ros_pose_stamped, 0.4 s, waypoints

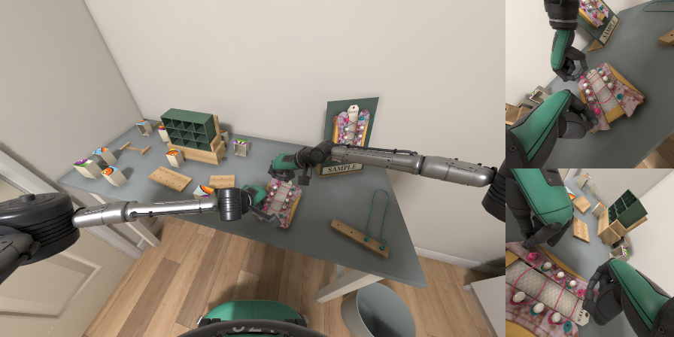R 539 -101 40, 12 -1 -99, 46 89 4, 0, tips 18 38 106, 19 50 107, 6 45 63, -10 43 56, -22 42 51. L 418 -17 25, 6 -3 -100, -88 46 -6, 0, tips 11 -48 122, 23 -46 124, 6 -44 72, -10 -40 64, -21 -39 58. Base. Head 0 41. Camera 119 0 537, 69 0 -72, 0 -100 0
right_pose: {position: {x: 0.5395, y: -0.1008, z: 0.0399}, orientation: {x: 0.239, y: 0.969, z: 0.007, w: 0.061}}
right_gripper: {position: 0.0000}
right_thumb: {thumb_x: 0.0178, thumb_y: 0.0383, thumb_z: 0.1058}
right_index: {index_x: 0.0195, index_y: 0.0499, index_z: 0.1071}
right_middle: {middle_x: 0.0063, middle_y: 0.0450, middle_z: 0.0625}
right_ring: {ring_x: -0.0100, ring_y: 0.0429, ring_z: 0.0559}
right_little: {little_x: -0.0217, little_y: 0.0420, little_z: 0.0512}
left_pose: {position: {x: 0.4181, y: -0.0168, z: 0.0254}, orientation: {x: -0.517, y: 0.856, z: -0.027, w: 0.017}}
left_gripper: {position: 0.0000}
left_thumb: {thumb_x: 0.0115, thumb_y: -0.0479, thumb_z: 0.1223}
left_index: {index_x: 0.0228, index_y: -0.0455, index_z: 0.1238}
left_middle: {middle_x: 0.0061, middle_y: -0.0436, middle_z: 0.0716}
left_ring: {ring_x: -0.0100, ring_y: -0.0403, ring_z: 0.0637}
left_little: {little_x: -0.0213, little_y: -0.0390, little_z: 0.0575}
base: {forward: 0.0000, left: 0.0000, turn_left: 0.000}
head: {pan: 0.000, tilt: 0.720}

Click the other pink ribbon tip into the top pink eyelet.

right_pose: {position: {x: 0.5427, y: -0.1006, z: 0.0374}, orientation: {x: 0.239, y: 0.969, z: 0.007, w: 0.060}}
right_gripper: {position: 0.0005}
right_thumb: {thumb_x: 0.0187, thumb_y: 0.0441, thumb_z: 0.1028}
right_index: {index_x: 0.0205, index_y: 0.0455, index_z: 0.1041}
right_middle: {middle_x: 0.0063, middle_y: 0.0447, middle_z: 0.0627}
right_ring: {ring_x: -0.0101, ring_y: 0.0432, ring_z: 0.0557}
right_little: {little_x: -0.0212, little_y: 0.0416, little_z: 0.0515}
left_pose: {position: {x: 0.4197, y: -0.0143, z: 0.0166}, orientation: {x: -0.518, y: 0.855, z: -0.024, w: 0.017}}
left_gripper: {position: 0.0001}
left_thumb: {thumb_x: 0.0157, thumb_y: -0.0516, thumb_z: 0.1211}
left_index: {index_x: 0.0185, index_y: -0.0419, index_z: 0.1220}
left_middle: {middle_x: 0.0061, middle_y: -0.0438, middle_z: 0.0675}
left_ring: {ring_x: -0.0099, ring_y: -0.0403, ring_z: 0.0596}
left_little: {little_x: -0.0207, little_y: -0.0391, little_z: 0.0537}
